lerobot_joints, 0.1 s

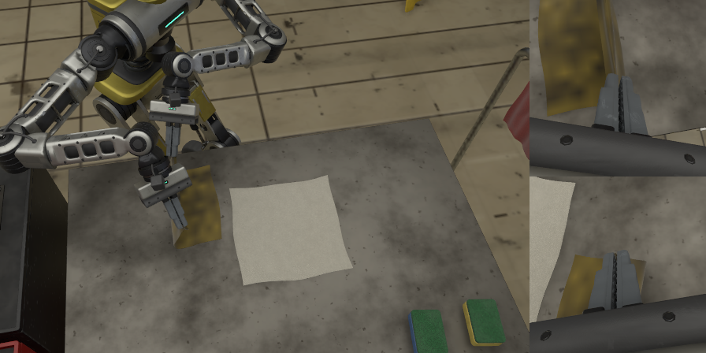R joints 58 85 -50 124 -122 79 62, 449 -409 973, 58 -25 -77, -39 -92 0, 2. L joints 76 -15 -78 100 -135 77 47, 309 -270 974, 33 -63 -70, -89 -46 0, 2. Torso joints 346. Camera 886 -750 1986, -29 46 -84, 83 56 2
{"right_j1.pos": 58.5, "right_j2.pos": 85.1, "right_j3.pos": -49.8, "right_j4.pos": 123.9, "right_j5.pos": -121.7, "right_j6.pos": 79.2, "right_j7.pos": 61.6, "right_grip.pos": 2, "left_j1.pos": 76.1, "left_j2.pos": -15.3, "left_j3.pos": -77.6, "left_j4.pos": 99.5, "left_j5.pos": -134.6, "left_j6.pos": 76.6, "left_j7.pos": 47.4, "left_grip.pos": 2, "t1.pos": 346.5}

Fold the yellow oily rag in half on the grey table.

{"right_j1.pos": 58.3, "right_j2.pos": 77.6, "right_j3.pos": -50.7, "right_j4.pos": 121.4, "right_j5.pos": -127.2, "right_j6.pos": 82.7, "right_j7.pos": 63.8, "right_grip.pos": 2, "left_j1.pos": 74.6, "left_j2.pos": -10.3, "left_j3.pos": -78.0, "left_j4.pos": 100.9, "left_j5.pos": -133.8, "left_j6.pos": 73.9, "left_j7.pos": 44.3, "left_grip.pos": 0, "t1.pos": 346.5}
